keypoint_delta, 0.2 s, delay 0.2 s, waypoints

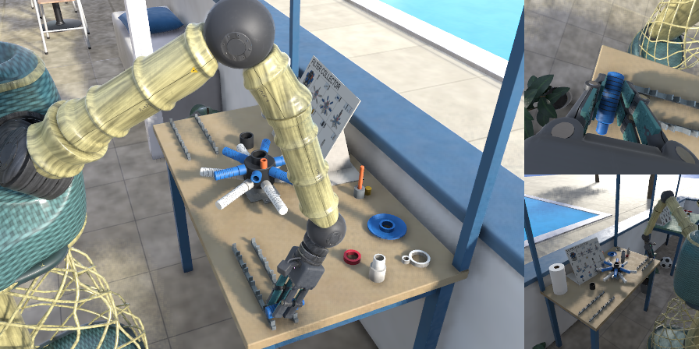R 30 924 792, -43 89 -17, -36 0 93, 28. Base. Camera 1775, -1 57 82, 100 2 0

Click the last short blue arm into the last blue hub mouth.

R487460554499500513514499461 B500500500
